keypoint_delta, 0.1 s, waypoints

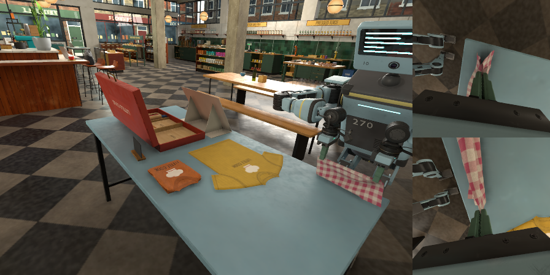R 582 489 906, 0 100 0, -76 0 -65, 2. L 720 488 733, 0 100 0, -76 0 -64, 2. Base. Camera 588, 2 41 91, 100 -4 0

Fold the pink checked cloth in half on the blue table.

R484522487496501496503501501 L484522488505500501498500495 B500500500
